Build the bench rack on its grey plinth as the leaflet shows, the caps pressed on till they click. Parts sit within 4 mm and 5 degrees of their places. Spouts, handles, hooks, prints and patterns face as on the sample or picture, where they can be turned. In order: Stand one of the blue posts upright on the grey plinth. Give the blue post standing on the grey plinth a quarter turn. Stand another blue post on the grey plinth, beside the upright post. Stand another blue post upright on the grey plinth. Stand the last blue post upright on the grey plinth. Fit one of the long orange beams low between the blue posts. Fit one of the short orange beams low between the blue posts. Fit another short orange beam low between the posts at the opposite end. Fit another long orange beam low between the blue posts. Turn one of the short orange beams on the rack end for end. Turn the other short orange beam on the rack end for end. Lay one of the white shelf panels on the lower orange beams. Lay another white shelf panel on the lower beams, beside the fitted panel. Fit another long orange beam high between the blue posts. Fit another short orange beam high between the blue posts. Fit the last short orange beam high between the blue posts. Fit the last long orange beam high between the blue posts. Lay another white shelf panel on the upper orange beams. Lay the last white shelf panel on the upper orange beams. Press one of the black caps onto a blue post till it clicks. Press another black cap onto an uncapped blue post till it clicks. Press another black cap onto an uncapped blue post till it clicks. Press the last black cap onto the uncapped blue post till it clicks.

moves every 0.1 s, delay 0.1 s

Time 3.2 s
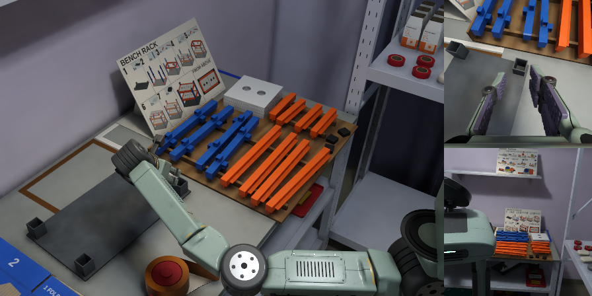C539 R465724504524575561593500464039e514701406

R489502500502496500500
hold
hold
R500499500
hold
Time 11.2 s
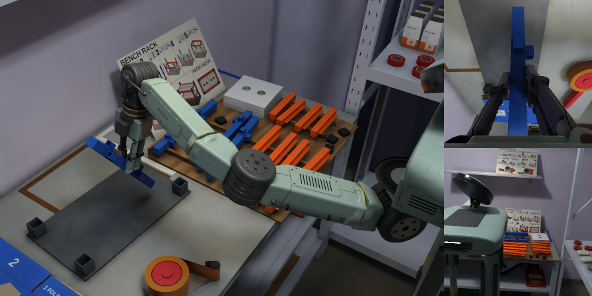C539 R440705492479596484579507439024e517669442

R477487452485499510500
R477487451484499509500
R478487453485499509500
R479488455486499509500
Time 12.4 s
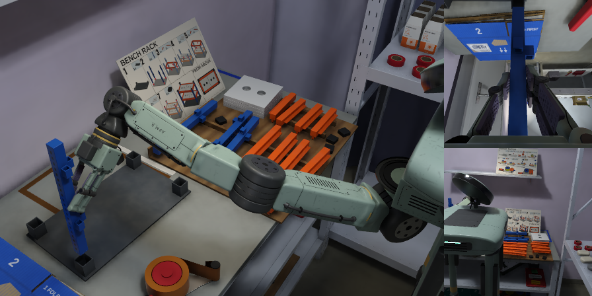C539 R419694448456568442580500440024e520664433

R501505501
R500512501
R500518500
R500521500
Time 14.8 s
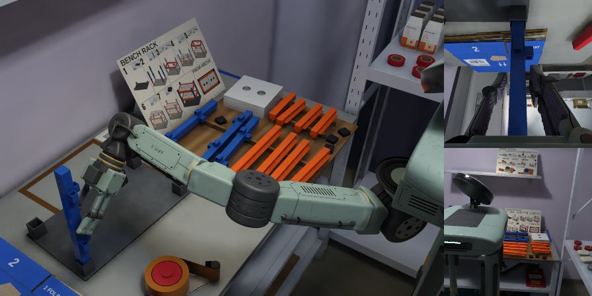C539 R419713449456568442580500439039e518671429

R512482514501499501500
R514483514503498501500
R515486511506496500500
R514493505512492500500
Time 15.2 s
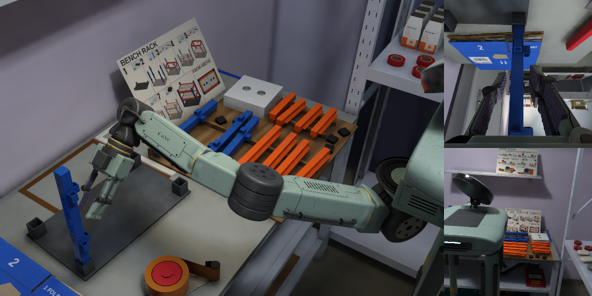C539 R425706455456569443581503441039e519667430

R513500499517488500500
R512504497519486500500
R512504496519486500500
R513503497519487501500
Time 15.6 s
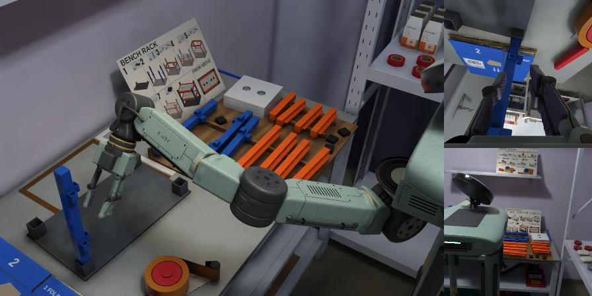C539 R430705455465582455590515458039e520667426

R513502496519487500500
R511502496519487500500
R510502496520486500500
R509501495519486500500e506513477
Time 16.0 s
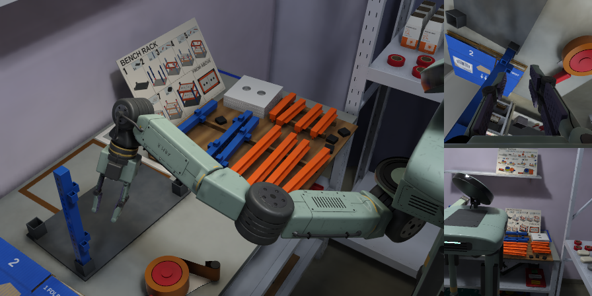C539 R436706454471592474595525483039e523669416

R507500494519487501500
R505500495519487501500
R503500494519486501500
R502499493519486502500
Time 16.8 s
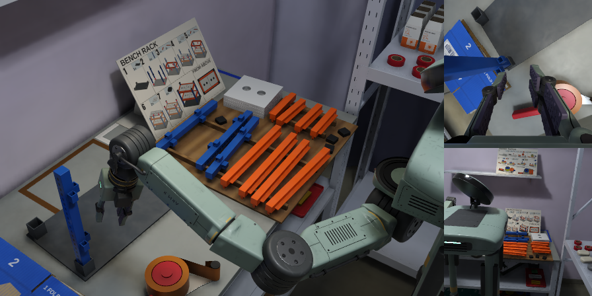C539 R438705448467593516589525537039e530681396

R492498491518486504500
R491497489518486504500
R490497489518487505500
R488497489518487505500
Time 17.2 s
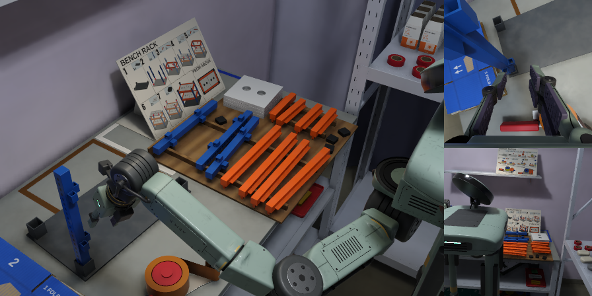C539 R435704444457584532578516561039e535688389

R488497490516487504500
R489497491514489504500
R491498492512491504500
R493498494509493503500
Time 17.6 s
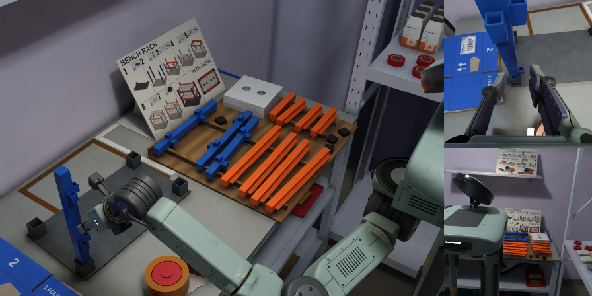C539 R430703440447574541566506575039e539697384

R496499497506495502500
R498499499
hold
hold
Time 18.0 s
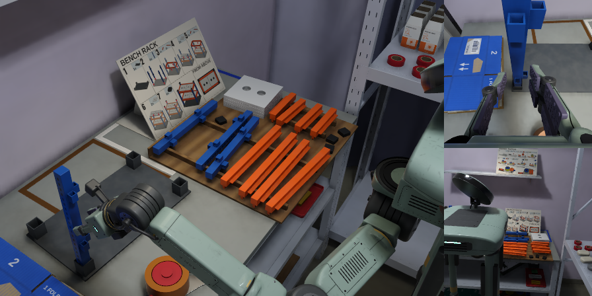C539 R428702438441568544560501580039e540700382

hold
R497504502
R494507505
R490512508500500499500
R487514510
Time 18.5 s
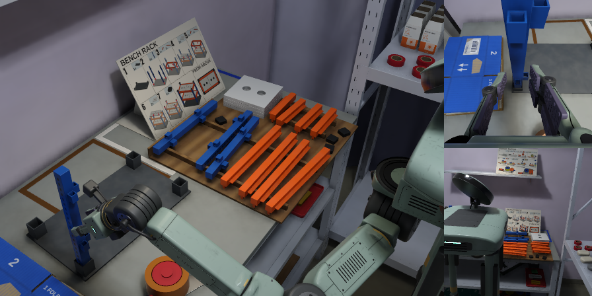C539 R426705439441568544560501580039e539701383

R486515510
R488513509500501500500
R489512507
R490511508
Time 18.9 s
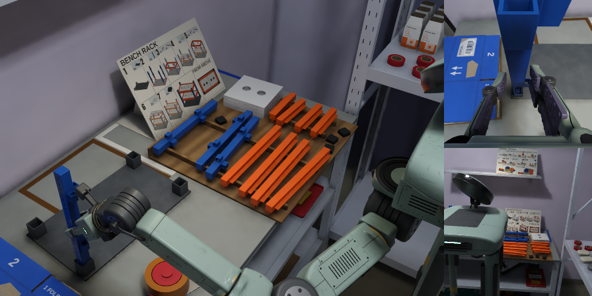C539 R421711443442569544561500579039e535702387

R492510507
R494508505
hold
R499501500
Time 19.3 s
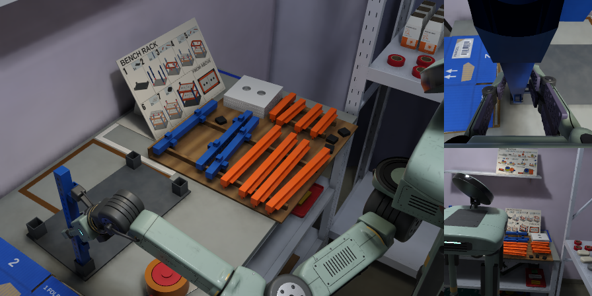C539 R417715446442569544561500579039e533704390

R500500500500500500476
hold
hold
hold
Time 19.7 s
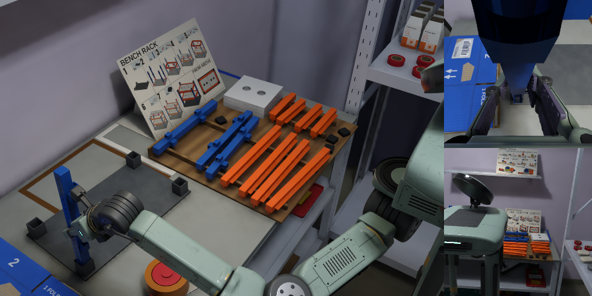C539 R417715446442569544561500579031e533704390

hold
hold
hold
hold
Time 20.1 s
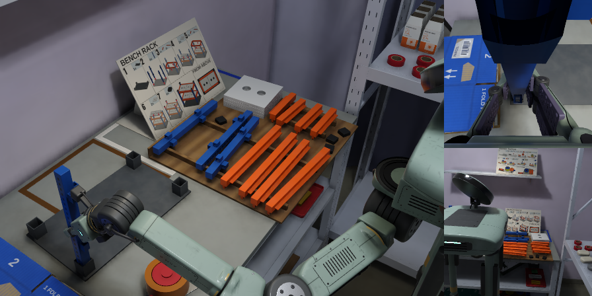C539 R417715446442569544561500579025e533704390

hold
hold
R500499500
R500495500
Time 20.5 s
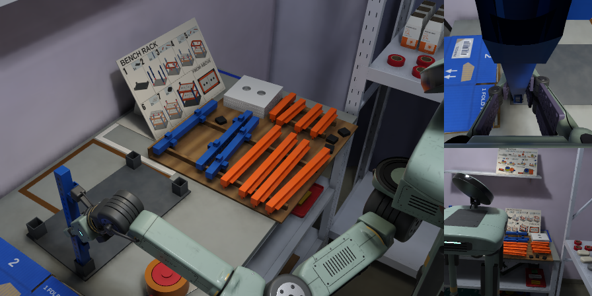C539 R417715446442569544561500579024e533704390

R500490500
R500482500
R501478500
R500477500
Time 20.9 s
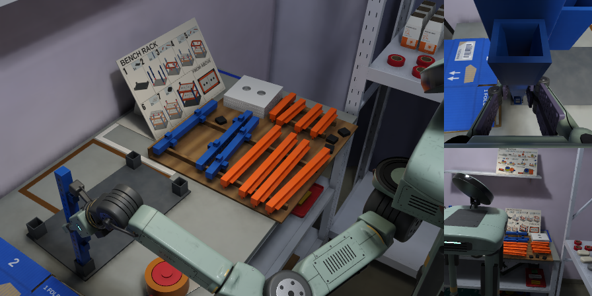C539 R417709446442569544561500579025e532701391

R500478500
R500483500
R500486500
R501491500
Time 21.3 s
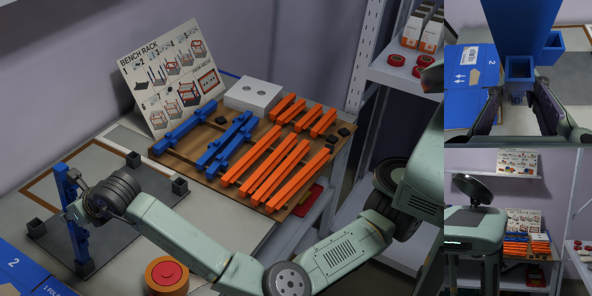C539 R417702446443569544561500579025e531696392

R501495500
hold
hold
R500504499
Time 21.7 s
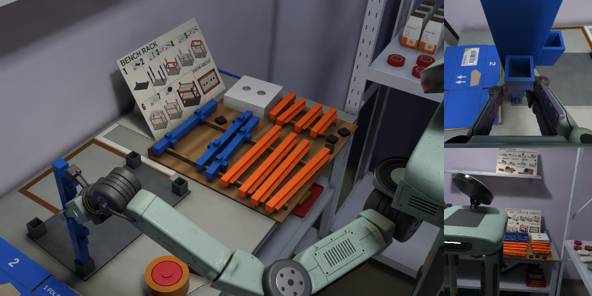C539 R417700446442569544561500579024e531695392

R500508499501500500500
R500510499
R500510500501500500514
hold
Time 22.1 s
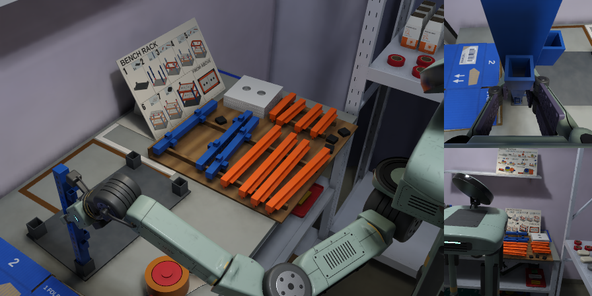C539 R417704446443569545561499579024e531697392

R501502500
hold
hold
hold
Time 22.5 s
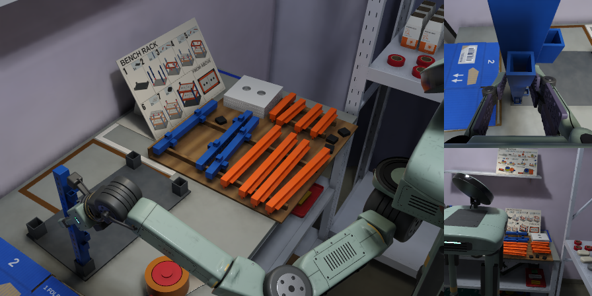C539 R417705446442568545561499579039e532698391

R500502500
R500506500
R500510500
R500515500500499501500
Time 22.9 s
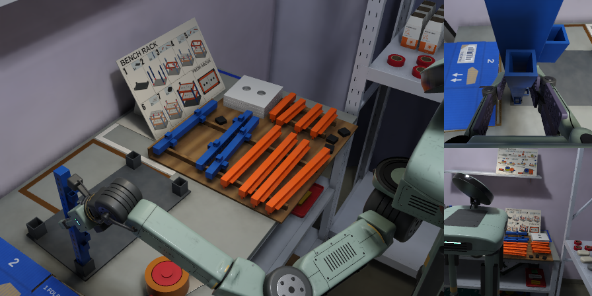C539 R418706446442568545561499579038e532699391

R500517500
R500517500
R500512500
R500507500
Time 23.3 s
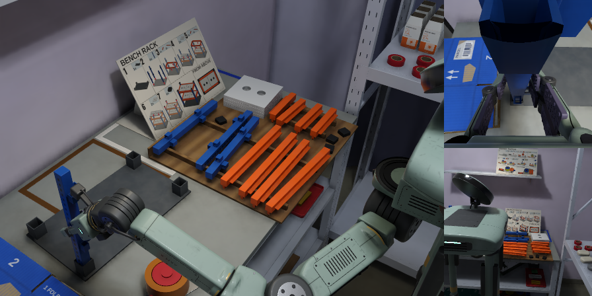C539 R418713446441568545560499580039e533703390

hold
hold
R500500500500500500476
hold
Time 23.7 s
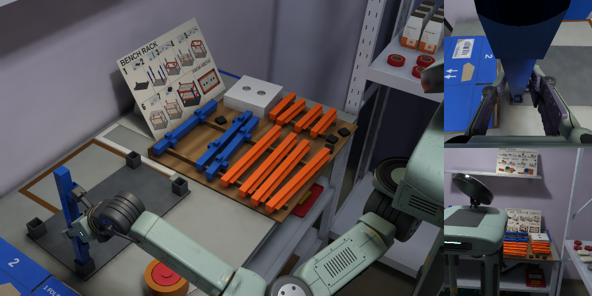C539 R418714446441568545560499580039e533704390

hold
hold
hold
hold
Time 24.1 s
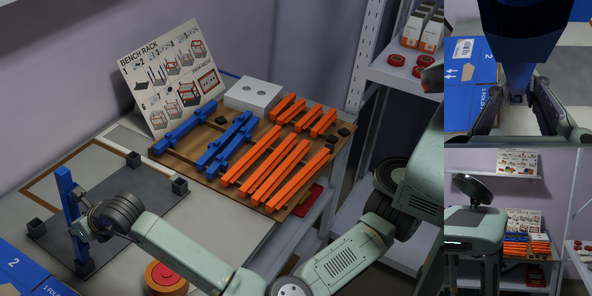C539 R417714446441568545560499580025e533704390

hold
hold
hold
hold
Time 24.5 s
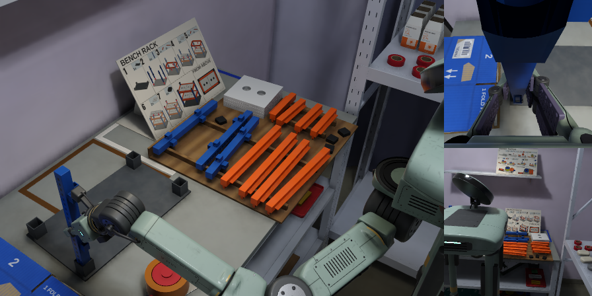C539 R417714446441568545560499580024e533704390

R500499500
R500496500
R500491500
R500482500
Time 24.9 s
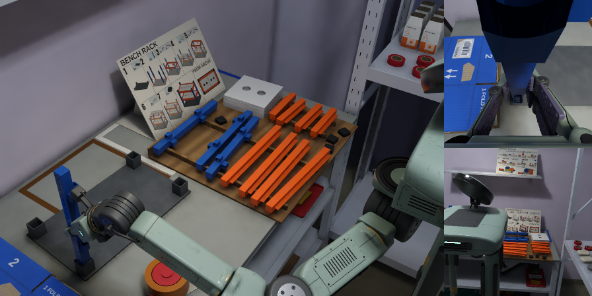C539 R417714446442568545560499580024e533704390

R501476500
R501474500
R500475499
R500481500
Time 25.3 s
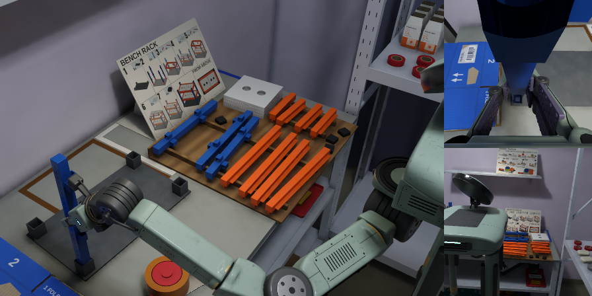C539 R417704446442568545560499580024e532699391

R501487500
R500493500
hold
hold
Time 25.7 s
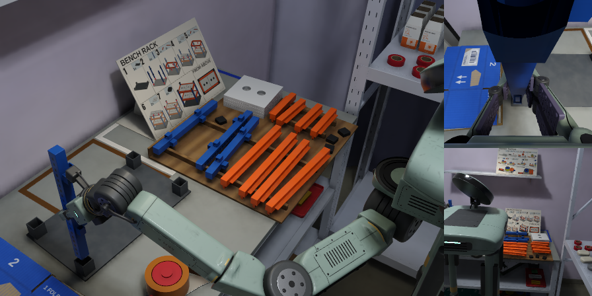C539 R417700446442568545560499580024e531695392

hold
R500498499500497500500
R500498499500494500500
R499497500499490499500
R498497500499486498500e500493501
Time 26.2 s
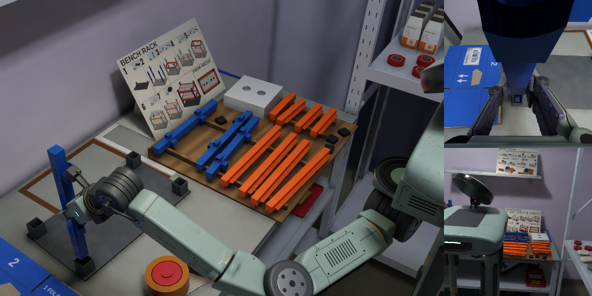C539 R417700446440568542557499582024e532695391

R498496501500481498500
R497495501500478497500
R497495500499477497500
R497495500499476498500
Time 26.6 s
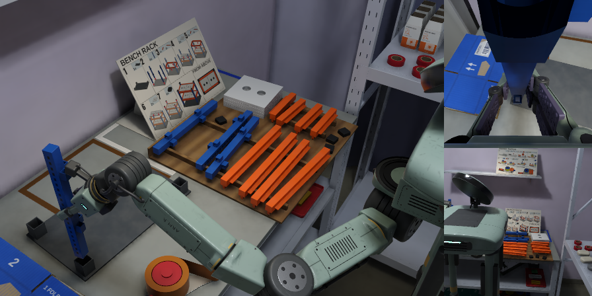C539 R416699446434571525533498594024e531690393

R498495500499476499500
R499495500499476499500
R500496500499476500500
R500497500499476501500
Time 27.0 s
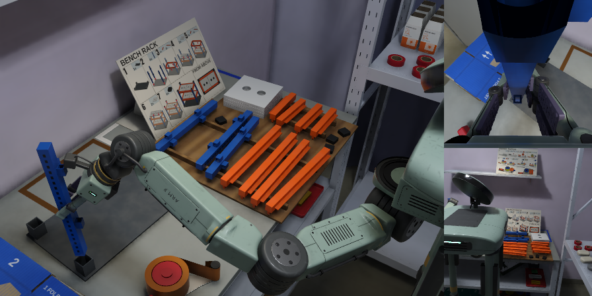C539 R415697446431573499498499600024e528682399

R501497500499476501500
R502497500499476501500
R503497501499476501500
R504497501499477502500
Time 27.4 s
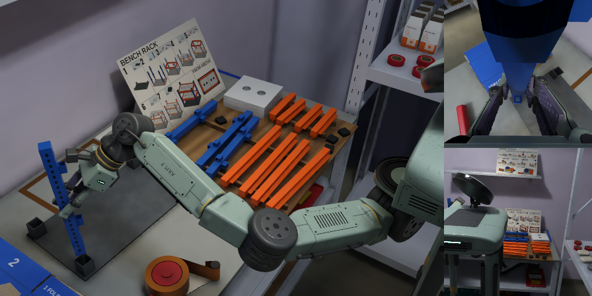C539 R415696446435572474462500593024e524677408

R504498501499477502500
R504498501499478502500
R504498502498480502500
R504499501499483502500
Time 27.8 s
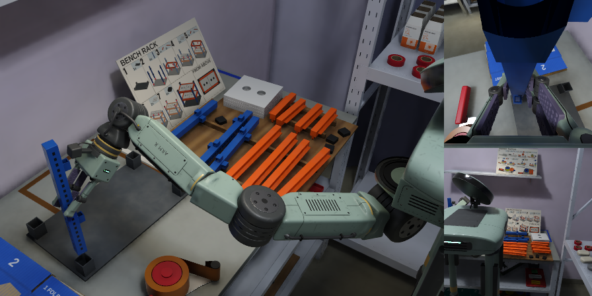C539 R416696446446570452433500574024e519674421

R503499500499488501500
R502499500500492501500
hold
R500499500500499500500
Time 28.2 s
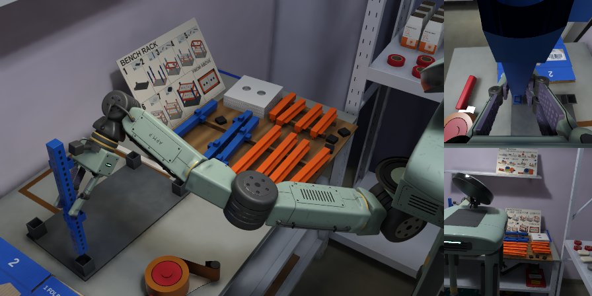C539 R417696446455568442420499560024e517674430

R500498500
hold
hold
hold
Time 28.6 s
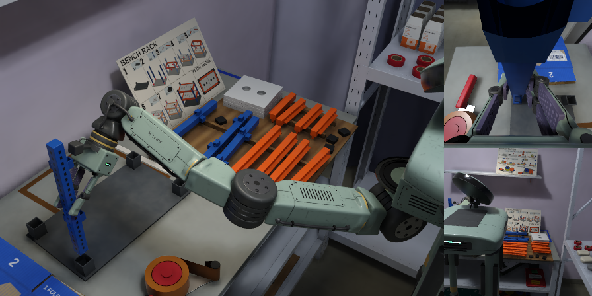C539 R417696446456568441419499559024e517674431

R500505500
R500512501499500500500
R500519501
R500520500
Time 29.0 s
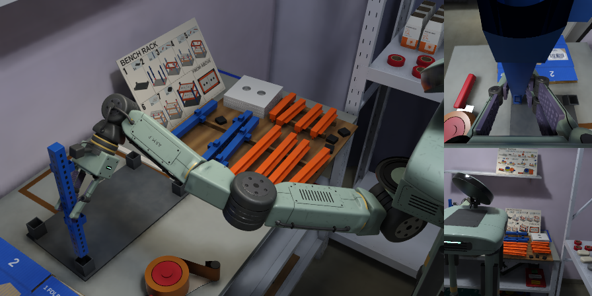C539 R417699446456568441420499559024e516675431

R501520500500501500500
R501518500
R501517500
R500517500
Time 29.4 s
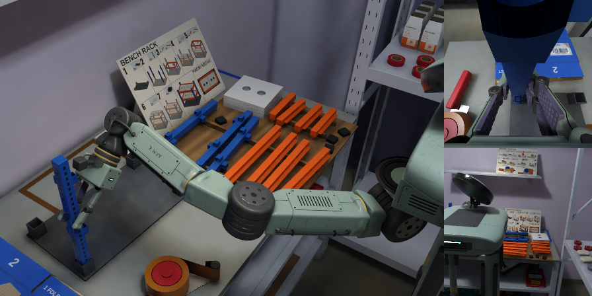C539 R417708446455567441420499560024e516679428

R500514501
R501512500
R501506500
hold
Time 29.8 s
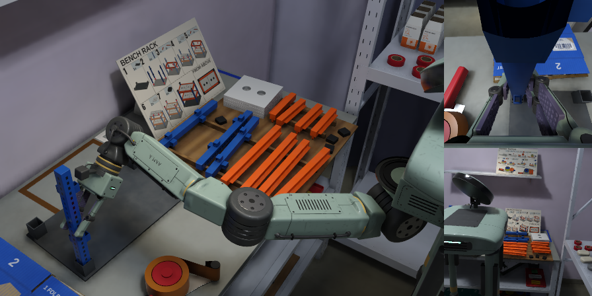C539 R417714446455567441420499560024e515683427

R500500500
hold
R500501500500500500515
hold
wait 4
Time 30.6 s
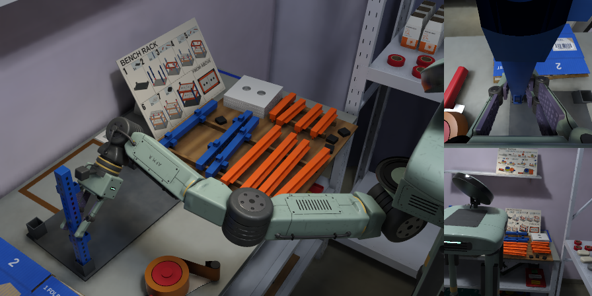C539 R417714446455567441420499560025e515683427

hold
hold
R501499501
R503495504
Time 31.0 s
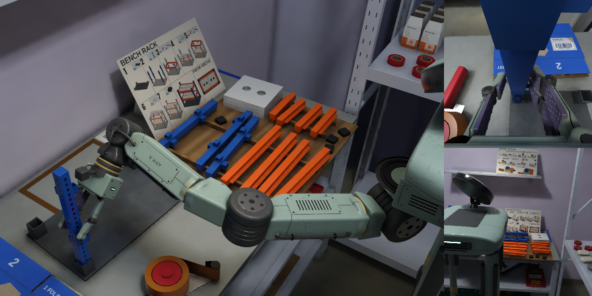C539 R417715446455567441420499560039e515683427

R506491507
R510485513
R513481517500501500500
R516483522499505499500
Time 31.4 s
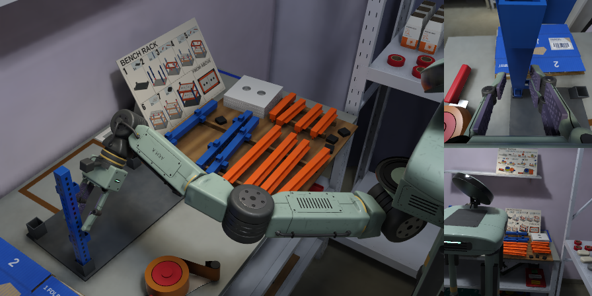C539 R421710450455567441420499560039e516681427

R517489526498510497500
R517497529497516495500
R517502533496521494500e503501490
R518504535496523494500
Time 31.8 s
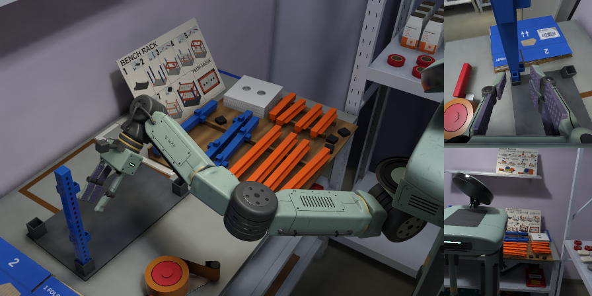C539 R428706462448568448433505574039e517677426

R518505535496523493500
R518505534496524493500
R519505535496524493500
R520505536496524493500
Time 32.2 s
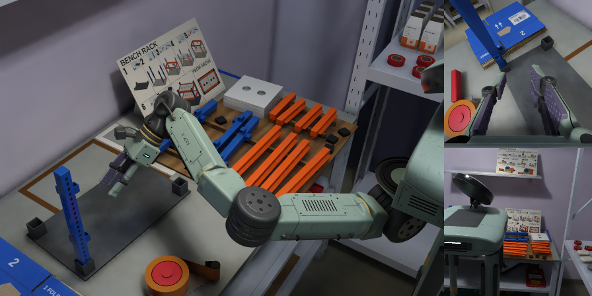C539 R436708477439570464464516592039e518678422

R520505536496523493500
R520505534497523493500
R520505535497524493500
R521506536496524493500
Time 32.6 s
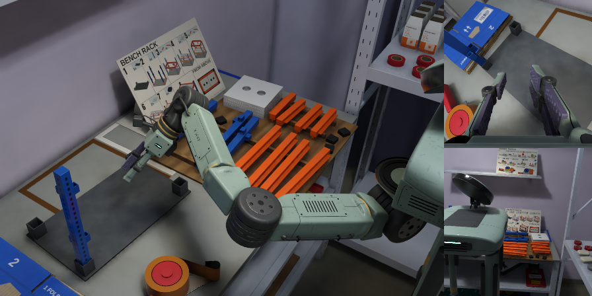C539 R443710491436574479495523597039e518677421

R521506536496523494500
R522505536497523494500
R523505536497524494500
R524505537496525494500
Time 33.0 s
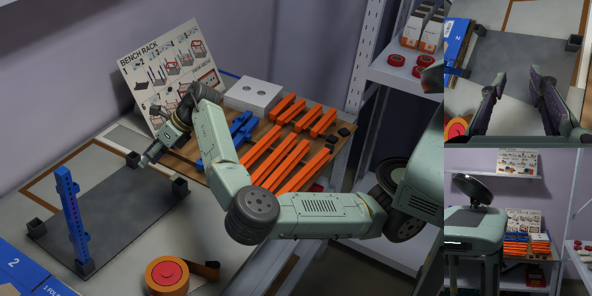C539 R454712509440580499536527589039e517678423

R524505536496524494500
R524505536497523493500
R524505536497524493500
R525505536497524494500
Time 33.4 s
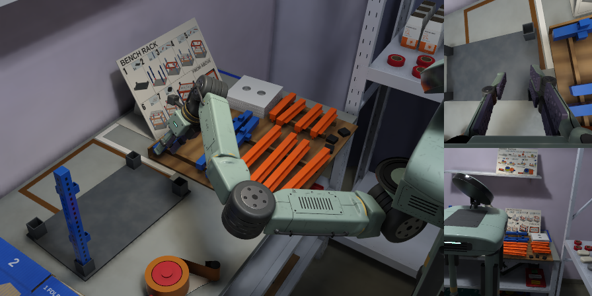C539 R463715522449585513564527572039e516679428

R525505535497524495500
R525505535497524494500e495510521
R526505535497524494500
R527506536497524494500
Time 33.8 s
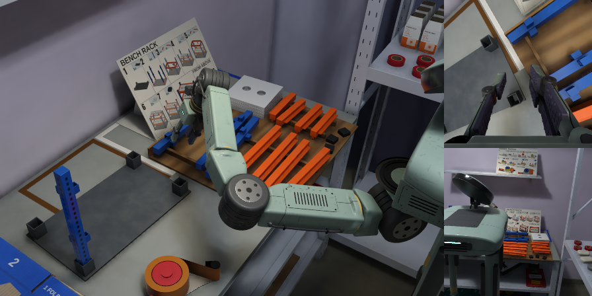C539 R475717540466591526589523539039e514682437

R527506535498524495500
R526505534498523495500
R527505534497524494500
R527506535497524494500
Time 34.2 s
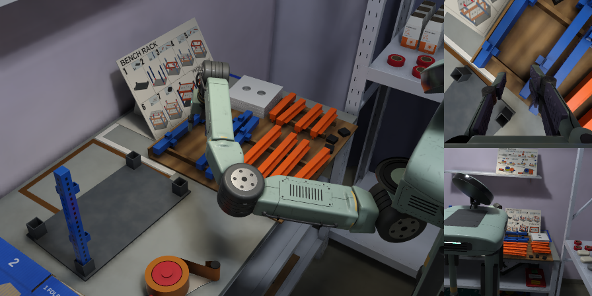C539 R487719555484594531599516504039e513685449

R527506534498524494500
R527505534498524494500
R526505533498523495500
R524505530498521496500
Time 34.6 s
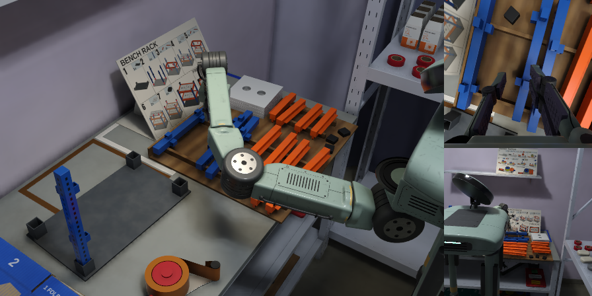C539 R499722570504596529594506467039e514687465

R521504525499518496500
R515503517499512497500
R509502511499508498500
R504501505
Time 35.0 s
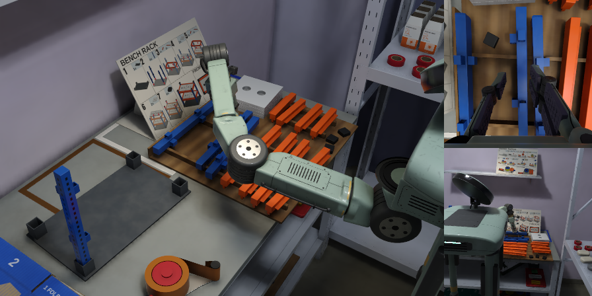C539 R507723580515596525584500446039e518688479

hold
hold
hold
hold
B501500500
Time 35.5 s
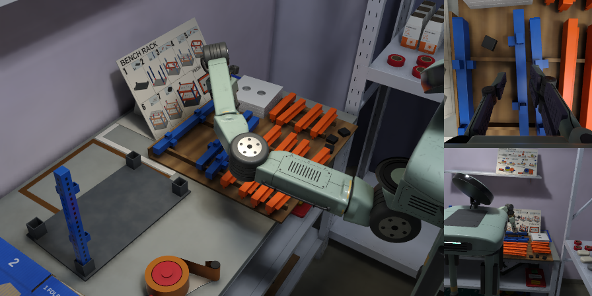C539 R507723581516596524583500445039e518688481

B508503500
B522507501
B537511501
R497503501 B548513501
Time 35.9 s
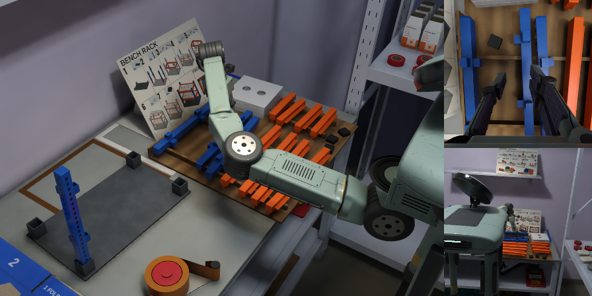C539 R501723582516596524584500445039e514688482

B553514501
B552514501
B545513501
B533509501
